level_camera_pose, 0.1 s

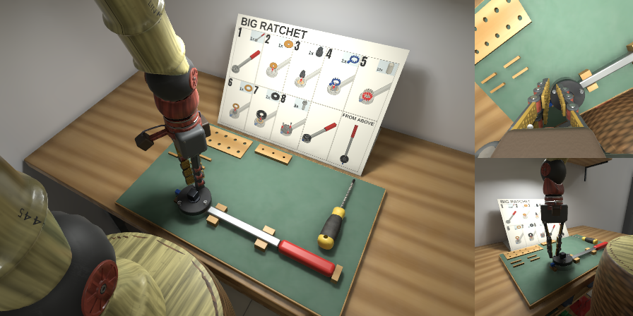R -127 589 458, 0 100 -1, 49 -1 -87, 17. Camera 654, -4 75 66, 100 6 0
R468647365500600499549499413017

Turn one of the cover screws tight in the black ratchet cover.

R468648365500600499563499422014
